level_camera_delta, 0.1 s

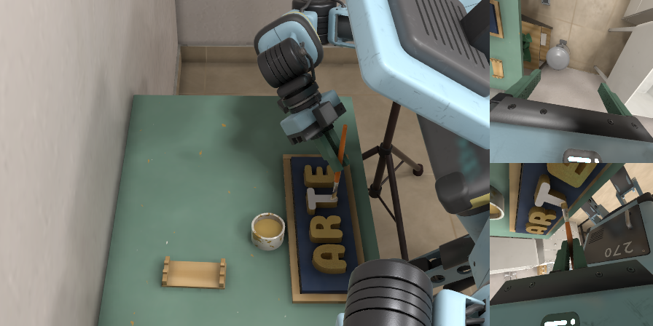R 188 887 825, 52 69 -51, 70 0 71, 9. L 124 686 275, 0 100 0, 2 0 -100, 110. Base. Camera 1016, 1 73 68, 100 -2 0

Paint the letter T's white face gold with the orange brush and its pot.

R491501491500500500491 L500500500 B500500500
